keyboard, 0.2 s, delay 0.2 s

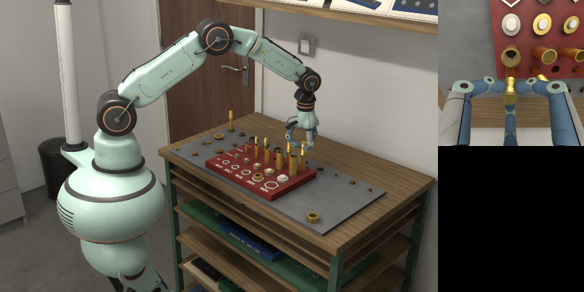R 277 733 1468, 0 100 0, -19 0 98, 18, tips 0 -18 132, 13 8 132, -16 7 133. Base. Camera 1681, -1 44 90, 100 3 0

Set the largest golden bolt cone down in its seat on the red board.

> f2 x14 thumb 0 -15 9 index 17 10 14 middle -20 12 16
